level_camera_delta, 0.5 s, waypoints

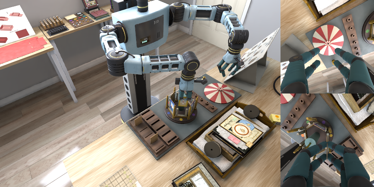R 176 677 630, -1 100 0, -12 0 -99, 0, tips 19 -6 130, 19 6 130, -19 5 131, -19 -7 130. L 454 682 816, 0 100 0, -99 0 -17, 36, tips 19 26 131, 19 -26 131, -19 -26 131, -19 26 131. Base. Camera 870, -5 71 70, 100 7 0

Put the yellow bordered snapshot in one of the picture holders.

R499511499500500499500t500511495i500483491m500480489r500517491 L500500500500500500499t500500500i500501500m500500500r500500500 B500500500
